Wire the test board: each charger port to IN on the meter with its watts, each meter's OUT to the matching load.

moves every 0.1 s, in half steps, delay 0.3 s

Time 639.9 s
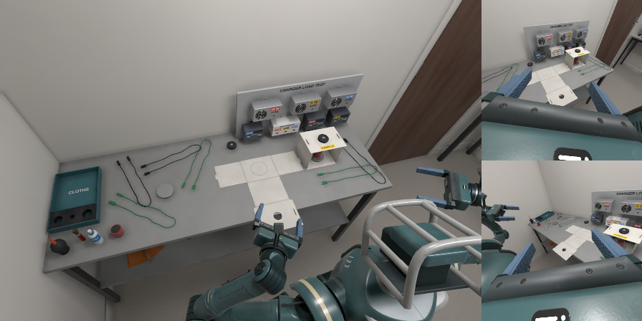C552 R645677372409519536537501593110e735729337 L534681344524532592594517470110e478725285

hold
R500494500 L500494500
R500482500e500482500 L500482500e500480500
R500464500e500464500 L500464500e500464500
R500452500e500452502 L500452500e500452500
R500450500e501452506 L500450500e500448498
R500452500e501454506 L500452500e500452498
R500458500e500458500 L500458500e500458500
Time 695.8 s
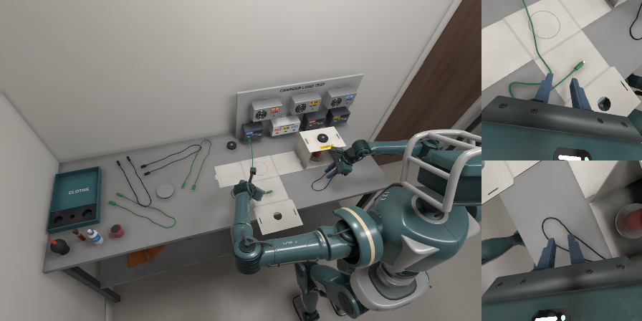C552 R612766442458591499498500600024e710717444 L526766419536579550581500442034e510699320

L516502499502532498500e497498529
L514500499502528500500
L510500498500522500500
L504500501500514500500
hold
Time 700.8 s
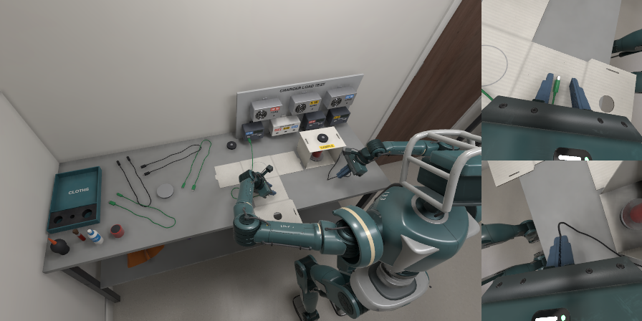C552 R627757438452587492483500599002e730711439 L546775425559577524538500408033e510704342

R564430551496496511500 L503502495
R563430553496496511500 L504500491
R563430553496496511500 L504500487
R563430553498498513500 L504500487
R561430554498498513500 L504500489
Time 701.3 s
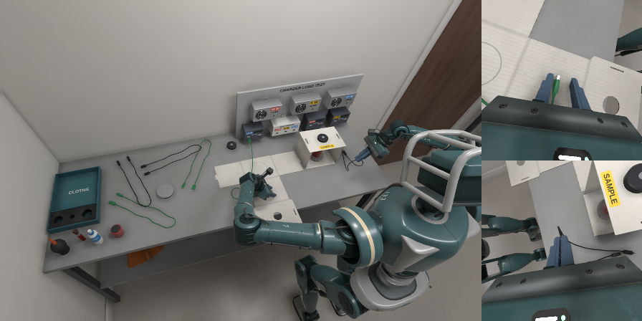C552 R644737449445582487478500598002e744704430 L547778424559577524538500408033e510705341

R557432556498498511500 L501498492
R545438565498498509500 L493492497500498500500
R528446576497500507500 L484484501500496500500
R511454590499502504500e455484541 L476476500500494500500
R500458598499502504500e440478550 L470472502500492500500
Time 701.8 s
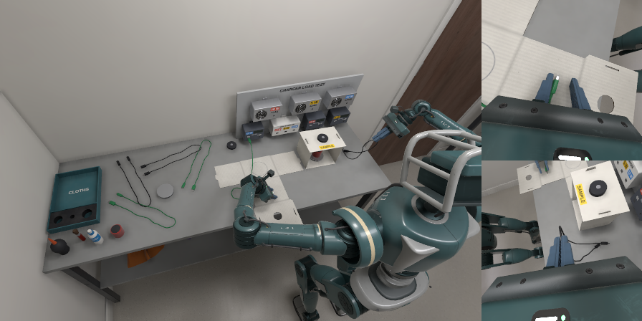C552 R660719464436575484476500597002e748700427 L547778421559577524538500408033e510704339

R494462601501502504500 L472474501500492500500
R492466601500504502500 L478480502500494500500
R496470586 L488486500
R499478559
R506496511502502498500 L500500500
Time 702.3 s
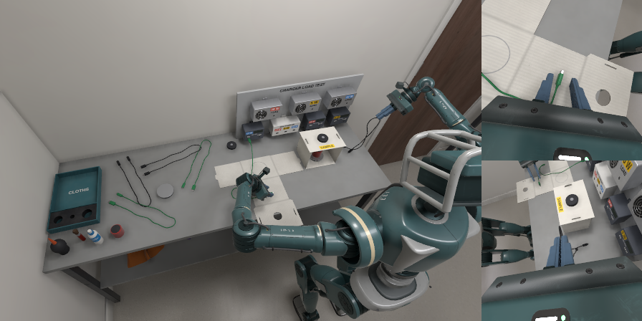C552 R662707489432572483476500597002e731695439 L541771421558577528544500410033e510702335

R514514467503500493500
R521526429502498491500
R524532408502498489500
R524540402502498489500
R525546404502496489500
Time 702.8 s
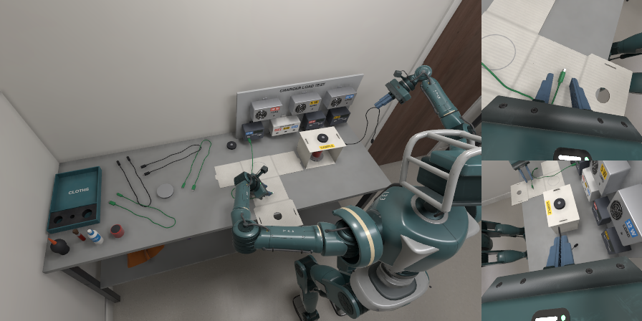C552 R663705493434574485477500597002e733694439 L540770421557577528544500410033e510702335

R522558410500496490500
R521568417500496490500
R520578423502496489500
R519584427502496487500
R516586432502496487500
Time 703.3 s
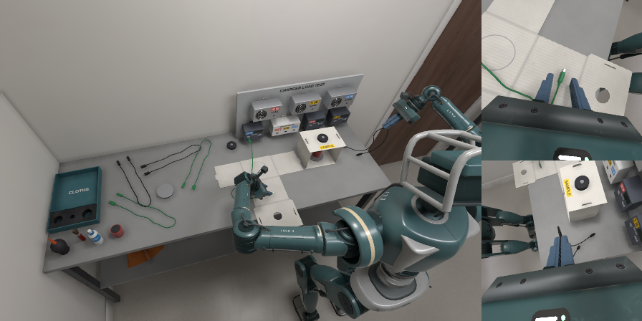C552 R670717469442580485475499597002e751699424 L540770421557577528544500410033e509702335

R515586438502498489500
R515586448502498491500
R511586461502498491500
R507590472502498491500
R505592481501500494500
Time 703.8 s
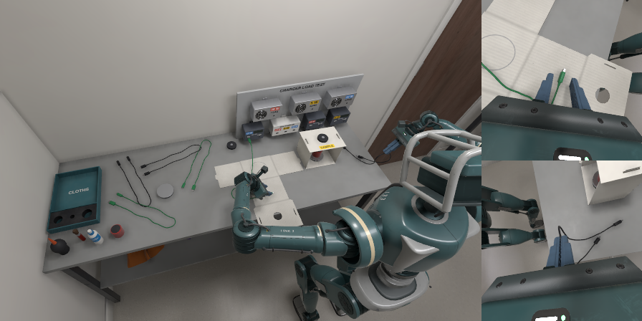C552 R674740451451586486472500596002e761700412 L540770421557577528544500410033e509702335

R503590485501500494500
R504588487503500493500
R502584487503500493500e494512509
R502574489
R501556494502500498500
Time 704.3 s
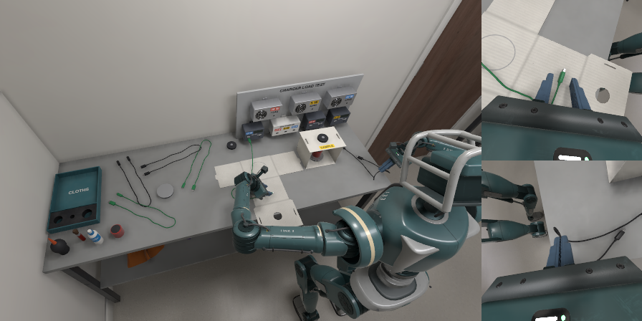C552 R676764444457589487471500596002e761703411 L540770421557577528544500410033e509702335

R501540496
R502524498
R502514500
hold
hold
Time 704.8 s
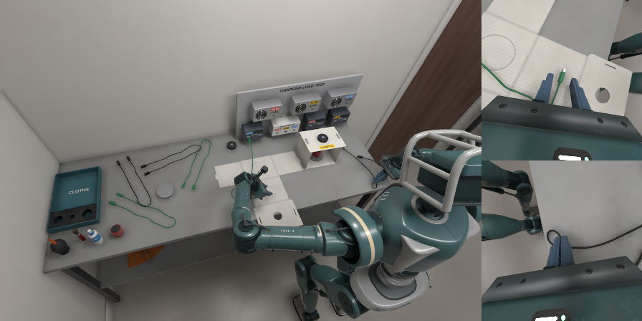C552 R676779442459590488471500596002e759706413 L540770421557577528544500410033e510702335

hold
hold
hold
hold
hold
